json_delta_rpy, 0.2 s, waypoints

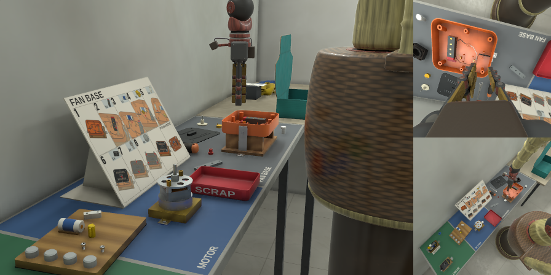R 493 -197 175, 0 -1 -100, -42 91 -1, 30. Base. Camera -88 995 414, 49 -83 -27, -86 -51 0

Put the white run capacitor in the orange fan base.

{"arm": {"position": {"x": 2.7, "y": 56.1, "z": -0.6}, "rotation": {"roll": 0.7, "pitch": -0.2, "yaw": 6.5}}, "base": {"forward": 0.0, "left": -0.1, "turn_left": 0.0}}
